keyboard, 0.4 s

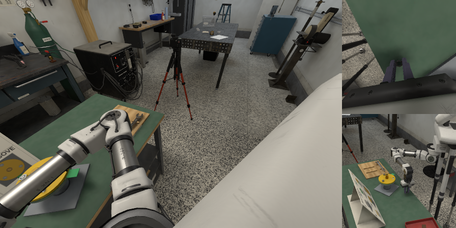R -381 549 -4, 0 100 0, -89 0 46, 18. Base. Camera 575, 0 68 73, 100 0 0

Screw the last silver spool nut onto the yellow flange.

> a5 r59 w25 q24 x6
